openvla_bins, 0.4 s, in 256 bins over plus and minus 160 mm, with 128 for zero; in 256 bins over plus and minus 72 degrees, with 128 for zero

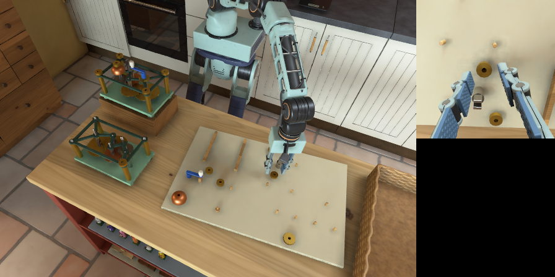R 232 101 974, -2 63 77, -100 -2 -1, 42. Base. Camera 1703, 1 -63 -77

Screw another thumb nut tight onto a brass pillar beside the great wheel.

130 130 132 128 128 128 77 128 128 128
